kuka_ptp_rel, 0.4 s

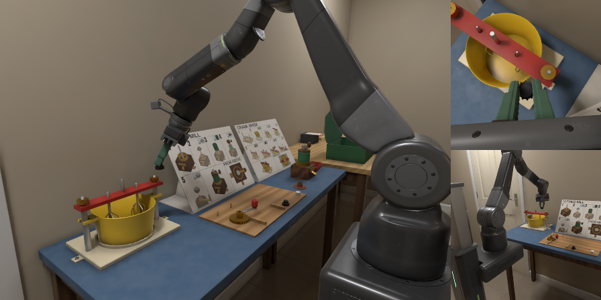R joints -6 42 74 25 41 131, 689 63 226, 38 31 -87, 63 -78 0, 16. Torso joints 496. Base. Camera 33 582 434, 60 -77 -21, -79 -61 0

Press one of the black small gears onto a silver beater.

PTP_REL {A1 -8.20, A2 4.63, A3 -9.21, A4 -1.39, A5 3.93, A6 2.67}
GRIP(0.0)
